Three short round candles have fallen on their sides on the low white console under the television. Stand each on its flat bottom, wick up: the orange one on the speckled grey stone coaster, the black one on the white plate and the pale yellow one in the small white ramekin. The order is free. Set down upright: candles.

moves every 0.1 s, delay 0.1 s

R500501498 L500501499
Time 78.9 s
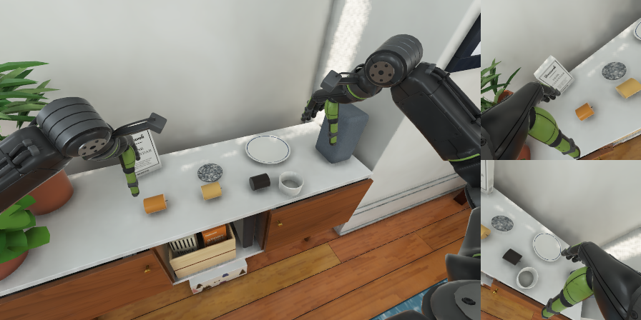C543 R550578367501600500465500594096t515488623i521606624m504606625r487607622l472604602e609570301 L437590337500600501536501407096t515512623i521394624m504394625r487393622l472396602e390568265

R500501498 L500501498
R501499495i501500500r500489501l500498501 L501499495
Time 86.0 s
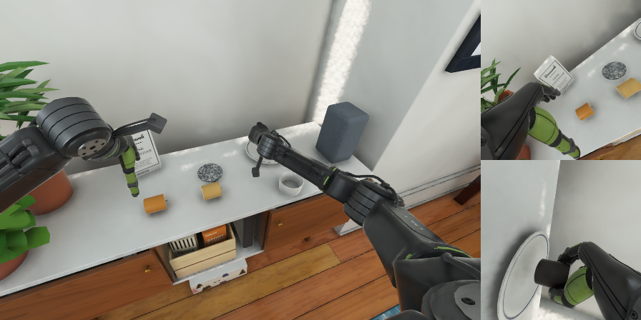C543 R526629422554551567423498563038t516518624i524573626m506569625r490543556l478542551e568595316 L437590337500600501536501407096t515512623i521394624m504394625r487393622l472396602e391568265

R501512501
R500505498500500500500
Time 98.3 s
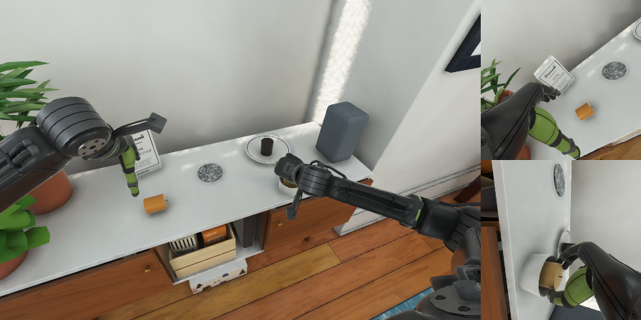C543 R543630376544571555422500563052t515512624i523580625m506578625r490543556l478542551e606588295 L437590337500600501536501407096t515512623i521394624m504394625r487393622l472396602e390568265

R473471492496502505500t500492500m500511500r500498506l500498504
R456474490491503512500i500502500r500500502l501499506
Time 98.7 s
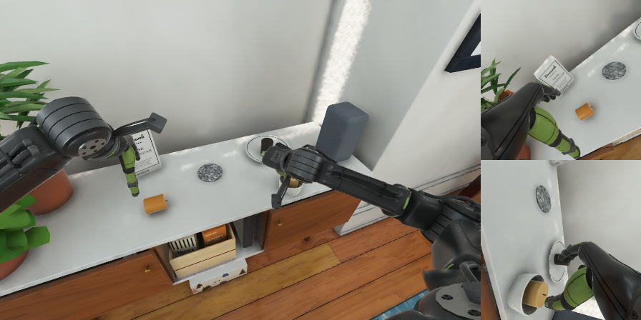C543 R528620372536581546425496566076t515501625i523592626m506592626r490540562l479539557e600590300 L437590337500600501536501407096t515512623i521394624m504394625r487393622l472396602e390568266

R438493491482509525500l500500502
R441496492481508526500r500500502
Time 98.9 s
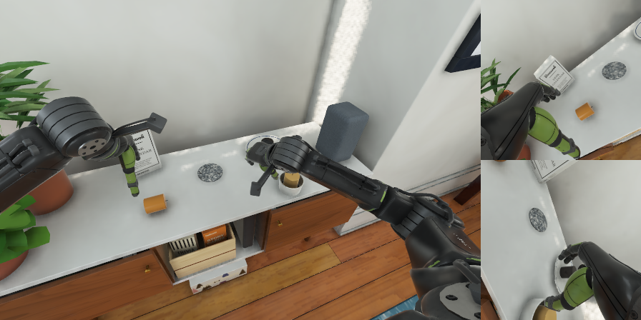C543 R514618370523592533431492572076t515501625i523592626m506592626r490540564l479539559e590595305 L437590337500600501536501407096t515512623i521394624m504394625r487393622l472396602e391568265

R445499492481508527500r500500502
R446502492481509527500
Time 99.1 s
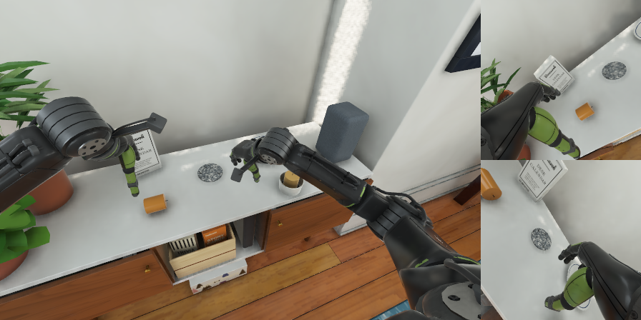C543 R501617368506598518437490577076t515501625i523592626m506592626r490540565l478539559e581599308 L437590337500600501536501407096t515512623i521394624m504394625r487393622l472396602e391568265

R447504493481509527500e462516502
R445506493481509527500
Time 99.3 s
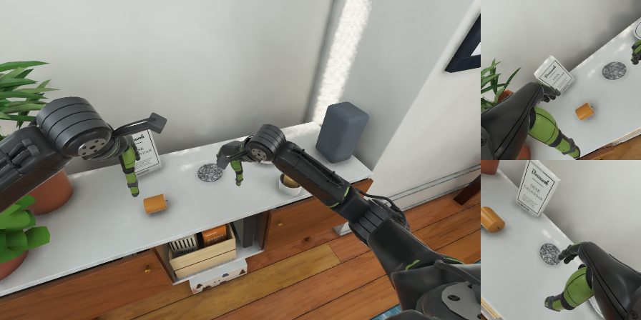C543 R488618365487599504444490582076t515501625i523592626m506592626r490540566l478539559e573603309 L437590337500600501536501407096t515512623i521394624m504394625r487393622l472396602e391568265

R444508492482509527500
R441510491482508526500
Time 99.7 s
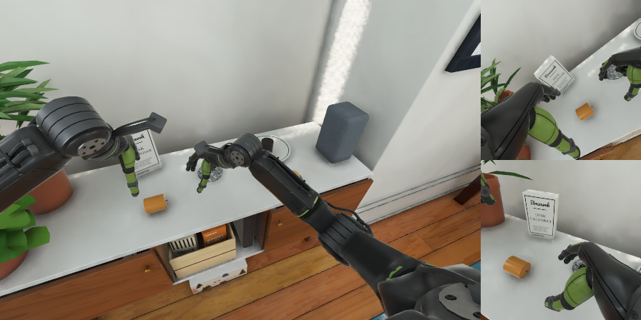C543 R462621361449584481458496591076t515501625i523592626m506592626r490540566l478539559e557611306 L437590337500600501536501407096t515512623i521394624m504394625r487393622l472396602e391568265

R454516491491505514500e472503496
R469514494496503508500e488494505
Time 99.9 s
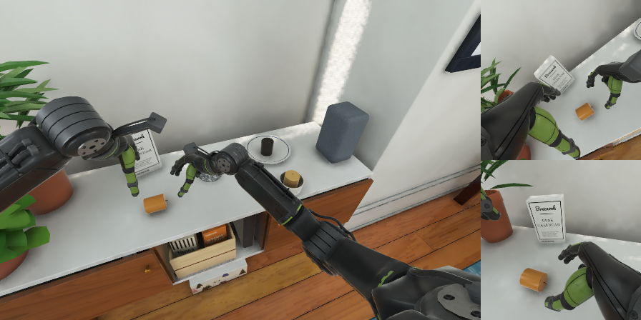C543 R450624359438574475463499593076t515502625i523592626m506592626r490540566l478539559e548614303 L437590337500600501536501407096t515512623i521394624m504394625r487393622l472396602e391568265

R483511497e495492508
R493507498e496494506
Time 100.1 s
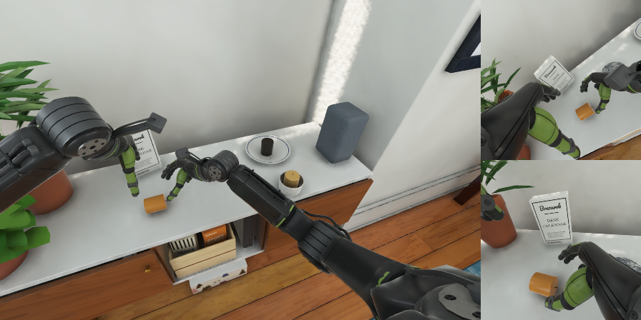C543 R444627358434571474464500593076t515502625i523592626m506592626r490540566l478539559e545614303 L437590337500600501536501407096t515512623i521394624m504394625r487393622l472396602e391568265

hold
hold
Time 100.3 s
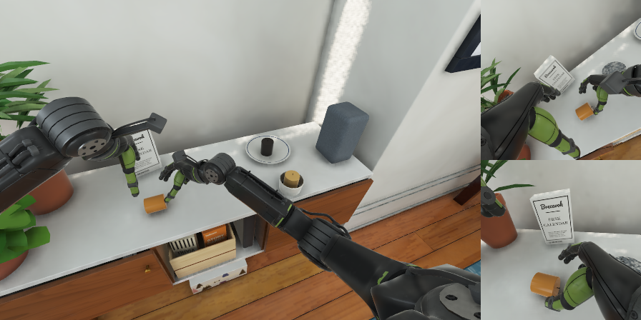C543 R442628358434571475464500593076t515502625i523592626m506592626r490540566l478539559e545613304 L437590337500600501536501407096t515512623i521394624m504394625r487393622l472396602e391568265

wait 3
R499503498
R497508496
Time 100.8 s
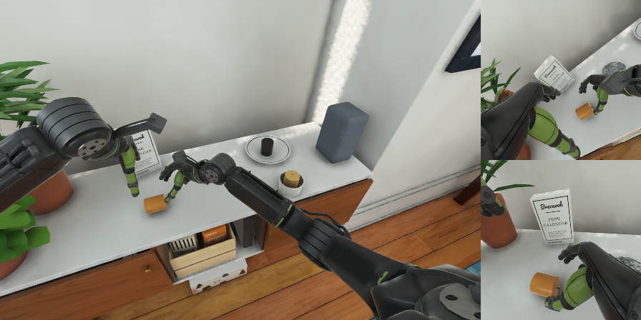C543 R443628358434571475464500593076t515502625i523592626m506592626r490540566l478539559e545613304 L437590337500600501536501407096t515512623i521394624m504394625r487393622l472396602e391568265

R494515494
R492519493
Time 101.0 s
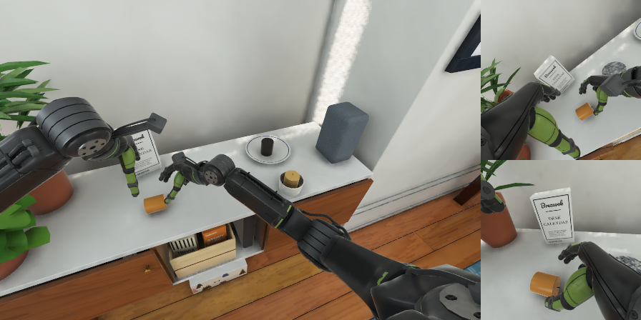C543 R442629358434571475464500593076t515502625i523592626m506592626r490540566l478539559e545613303 L437590337500600501536501407096t515512623i521394624m504394625r487393622l472396602e391568265

R491522493
R492522494
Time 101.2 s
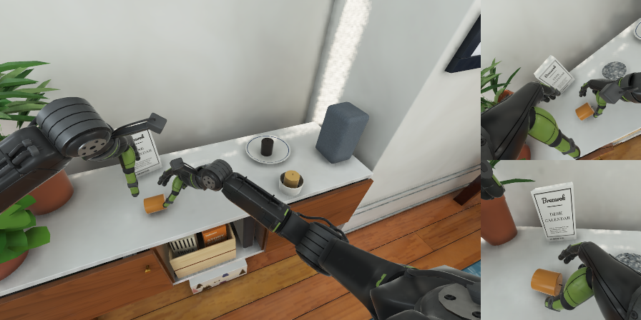C543 R440633356434571475464500593076t515502625i523592626m506592626r490540566l478539559e544615302 L437590337500600501536501407096t515512623i521394624m504394625r487393622l472396602e391568265

R494517495
R496511497
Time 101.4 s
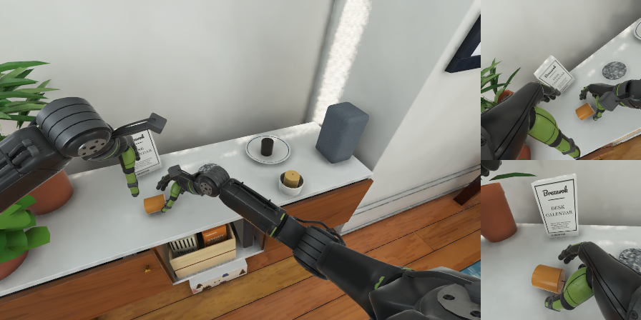C543 R438638355434571475464500593076t515502625i523592626m506592626r490540566l478539559e542616300 L437590337500600501536501407096t515512623i521394624m504394625r487393622l472396602e391568265

R498505498
hold
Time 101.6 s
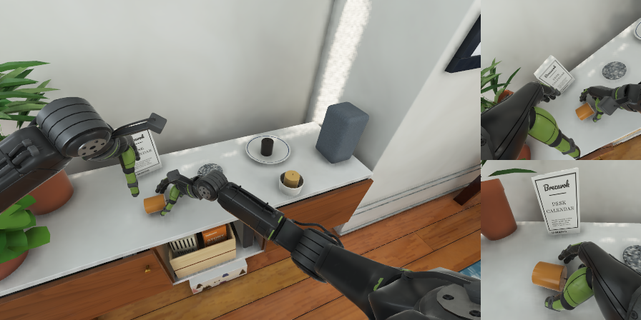C543 R437641355434571475464500593076t515502625i523592626m506592626r490540566l478539559e541616300 L437590337500600501536501407096t515512623i521394624m504394625r487393622l472396602e391568265

hold
R501500499
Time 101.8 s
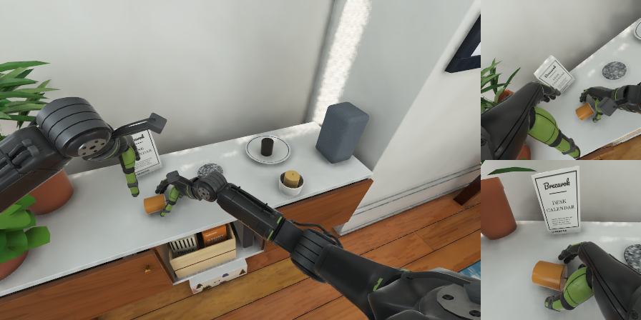C543 R437641355434571475464500593076t515502625i523592626m506592626r490540566l478539559e541616299 L437590337500600501536501407096t515512623i521394624m504394625r487393622l472396602e391568265

Rt500505500i500495500m500494500
Rt500511500i500489500m500488500
Rt500511500i500489500m500488500
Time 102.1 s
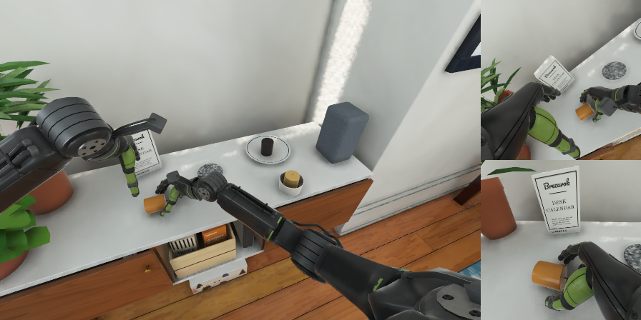C543 R437641355434571475464500593070t515504625i523589626m506589626r490540566l478539559e541616299 L437590337500600501536501407096t515512623i521394624m504394625r487393622l472396602e391568265

Rt500510500i500489500m500488500
Rt500510500i500488500m500489500
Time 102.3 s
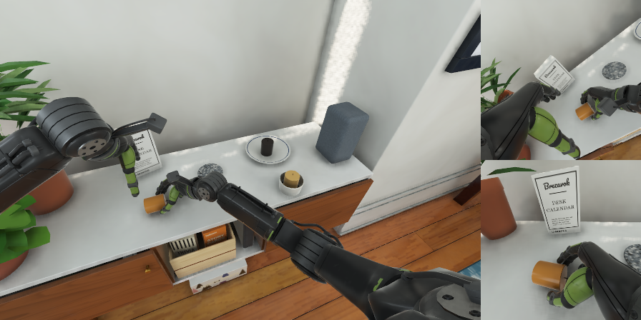C543 R437641355434571475464500593054t515512625i523581626m506580626r490540566l478539559e541616299 L437590337500600501536501407096t515512623i521394624m504394625r487393622l472396602e391568265

Rt500509500i500495500m500494500
Rt500499500i500499500m500499500
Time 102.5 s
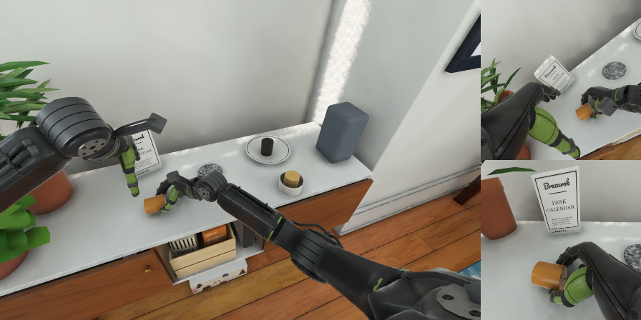C543 R437641355434571475464500593045t515515625i524575626m506575626r490540566l478539559e541616299 L437590337500600501536501407096t515512623i521394624m504394625r487393622l472396602e391568265

Rt501508499i500496499m500496498r500500499l500500499
Rt501516497i499492498m500492497r500500497l501500497
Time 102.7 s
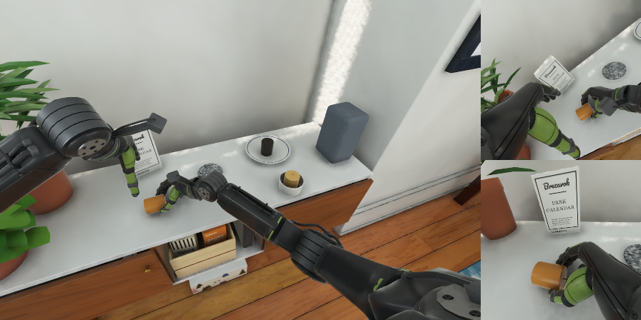C543 R437641355434571475464500593046t515514625i524576626m506575626r490540566l478539559e541616299 L437590337500600501536501407096t515512623i521394624m504394625r487393622l472396602e391568265

Rt502522496i499490498m500490497
R500499499r500500497l501501497
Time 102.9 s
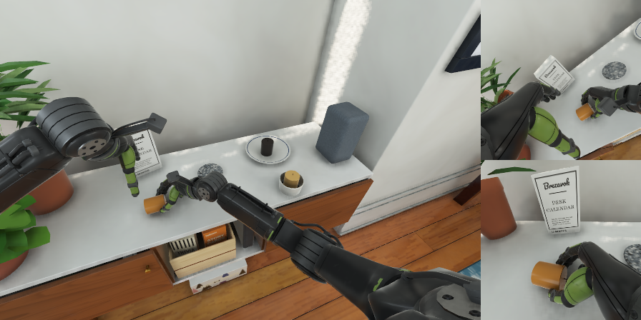C543 R437641355434571475464500593044t515516625i524575625m506574625r490540564l479539558e541616299 L437590337500600501536501407096t515512623i521394624m504394625r487393622l472396602e391568265

R501492500t502523495i499488498m500488497r500500497l501500498
R502484501l500500498
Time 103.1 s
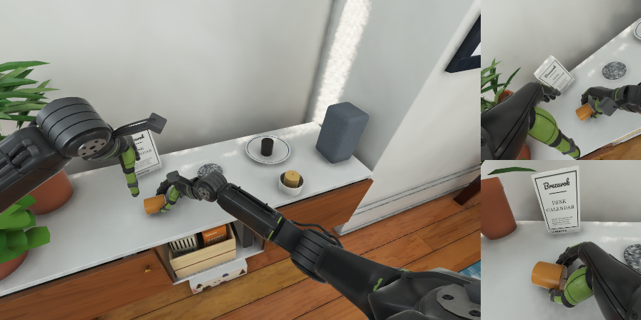C543 R437641355434571475464500593043t515516625i524575625m506574625r490540562l479540556e541616299 L437590337500600501536501407096t515512623i521394624m504394625r487393622l472396602e391568265

R506475505506496495500r500500497l500500498
R509469510513491489500
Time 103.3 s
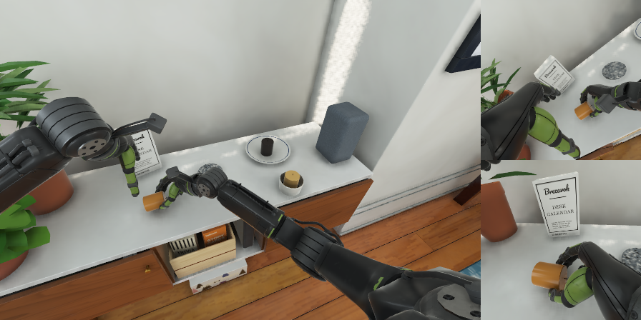C543 R438637355435572475464499593043t515516624i524574625m506574625r490540560l479540555e541616300 L437590337500600501536501407096t515512623i521394624m504394625r487393622l472396602e391568265

R513469516519488485500i499488498r500501497l500501498
R515475517522486483500
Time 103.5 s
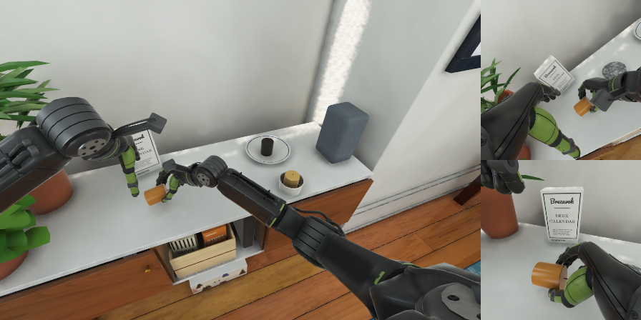C543 R440630359444580480456492590043t515516624i524574625m506573625r490540559l479540554e542612305 L437590337500600501536501407096t515512623i521394624m504394625r487393622l472396602e391568265

R516481518523485481500
R516486517523485481500r500501499l500501498
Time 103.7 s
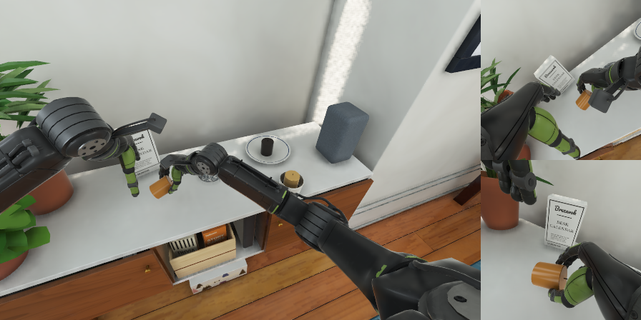C543 R444625363457590489445484582043t515516624i524574626m506573625r490541557l478541553e544606310 L437590337500600501536501407096t515512623i521394624m504394625r487393622l472396602e391568265

R516490517523485481500
R516493517523485481500
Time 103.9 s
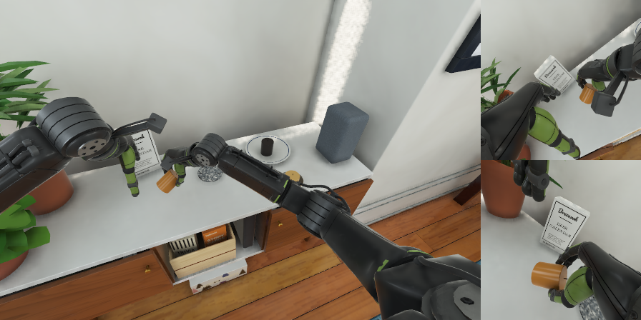C543 R448623367471596501434479572043t515516624i524574626m506573625r490541557l478541551e545601314 L437590337500600501536501407096t515512623i521394624m504394625r487393622l472396602e391568265

R516495517523485481500r499501499
R517497517523485482500e504481511
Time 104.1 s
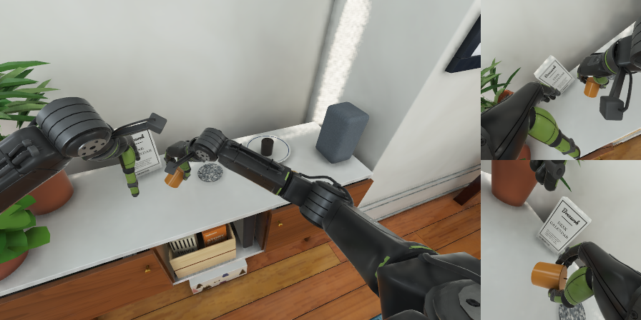C543 R451622372485598516423478560043t515516624i524574626m506573625r490542557l478542551e546597317 L437590337500600501536501407096t515512623i521394624m504394625r487393622l472396602e391568265

R517499518524485482500e505483510
R518502519523485481500
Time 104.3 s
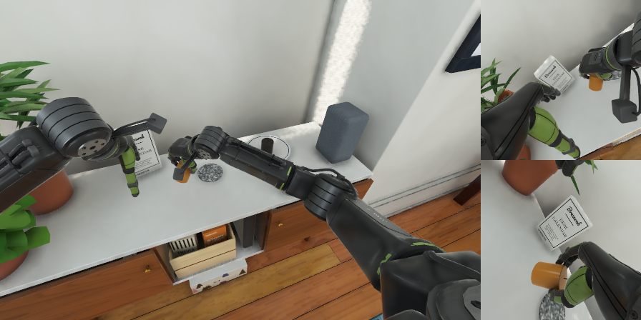C543 R456621377495595532414480547043t515516624i524574626m506573625r490542556l478542551e548593320 L437590337500600501536501407096t515512623i521394624m504394625r487393622l472396602e391568265

R520506520523485481500
R521509522522486482500
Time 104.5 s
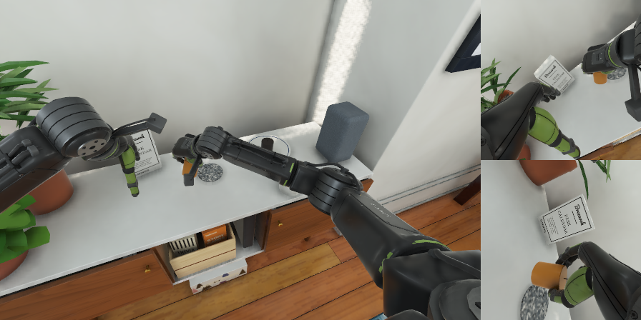C543 R460621382504588548407486534043t515516624i524574626m506573625r490542556l478542551e550590321 L437590337500600501536501407096t515512623i521394624m504394625r487393622l472396602e391568265

R523515523519488485500
R521520522514491489500
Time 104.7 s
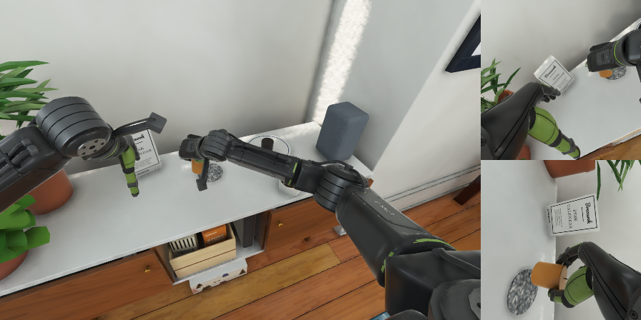C543 R464623388510578562403494523043t515516624i524574626m506573625r490542556l478542551e552588322 L437590337500600501536501407096t515512623i521394624m504394625r487393622l472396602e391568265

R516521515508495494500
R508517506
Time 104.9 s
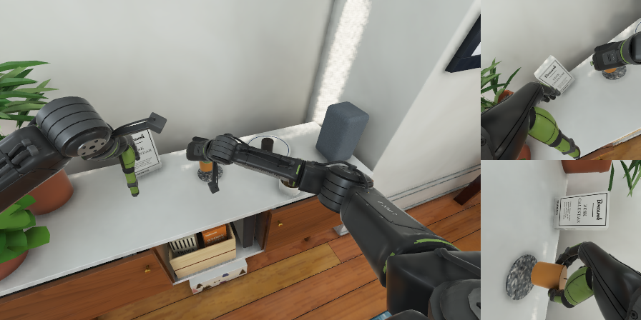C543 R469627393511571569401499517043t515516624i524574626m506573625r490542556l478542551e555588322 L437590337500600501536501407096t515512623i521394624m504394625r487393622l472396602e391568265

R503509501
hold
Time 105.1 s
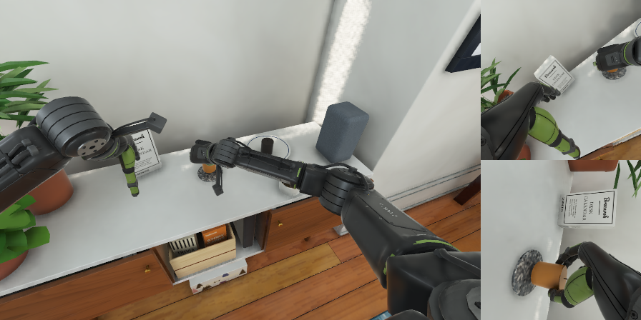C543 R470631394511571570401500516043t516516624i524574626m506573625r490542556l478542551e556590321 L437590337500600501536501407096t515512623i521394624m504394625r487393622l472396602e391568265

R500500498
hold
hold
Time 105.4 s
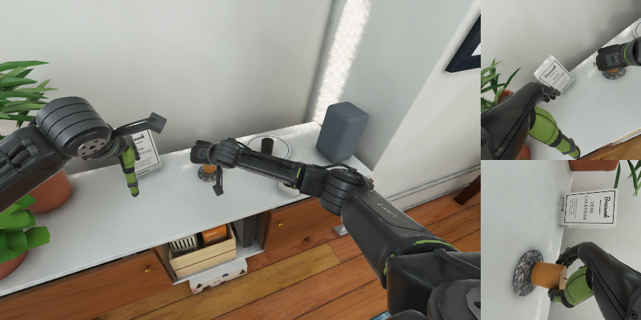C543 R470631394511571570401500516043t516516624i524574626m506573625r490542556l478542551e555590321 L437590337500600501536501407096t515512623i521394624m504394625r487393622l472396602e391568265

hold
R500501498
R500503498
R500505498
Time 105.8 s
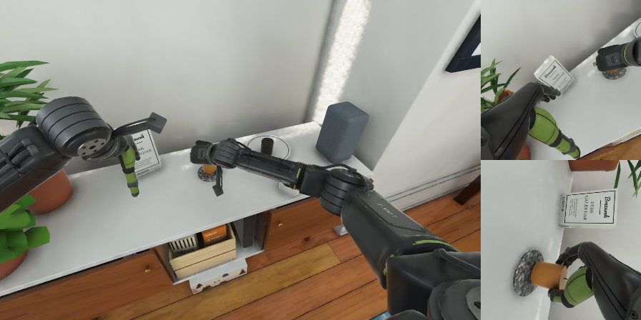C543 R470631394511571570401499516043t516516624i524574626m506573625r490542556l478542551e555590321 L437590337500600501536501407096t515512623i521394624m504394625r487393622l472396602e391568265

R500506499
R500506498
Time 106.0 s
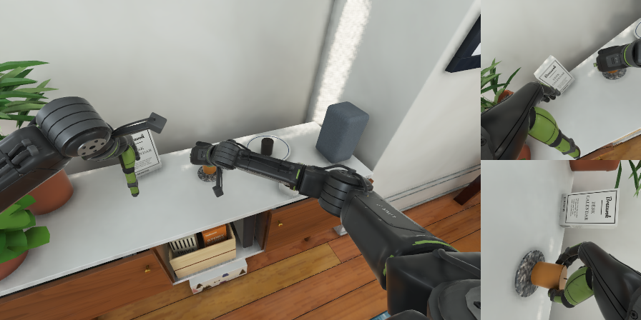C543 R470632394511571570401499516043t516516624i524574626m506573625r490542556l478542551e555591321 L437590337500600501536501407096t515512623i521394624m504394625r487393622l472396602e391568265

R500505498
R501505498
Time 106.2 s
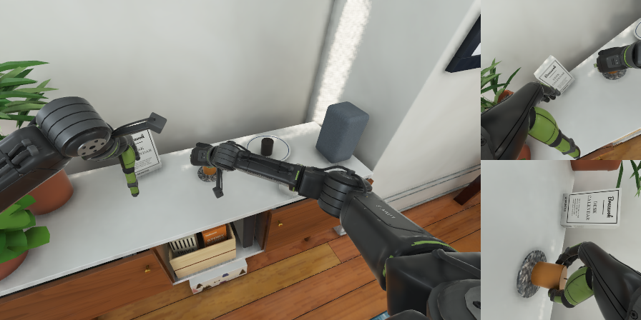C543 R470633394511571570401499516043t515516624i524574626m506574626r490542556l478542551e555591320 L437590337500600501536501407096t515512623i521394624m504394625r487393622l472396602e391568265

R501500498
hold
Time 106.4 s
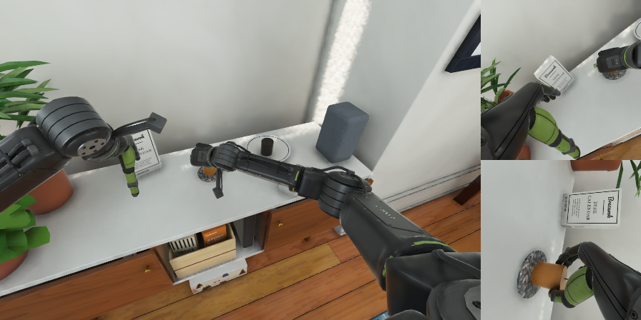C543 R470633394511570570401499516043t514516624i524574626m506574626r490542556l478542551e555591320 L437590337500600501536501407096t515512623i521394624m504394625r487393622l472396602e391568265

hold
hold
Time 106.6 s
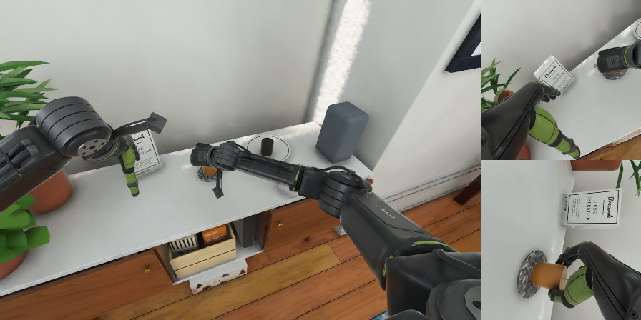C543 R470633394511571570401500516043t515516624i524574626m506574626r490542556l478542551e555591320 L437590337500600501536501407096t515512623i521394624m504394625r487393622l472396602e391568265

Rt503522496r500501500
hold
Rt503520496i498489498m500490497
Rt501509499i499495499m500495499
R500499499t499500500i500501500m500501500r500499500
Rt500498500i500503500m500503500
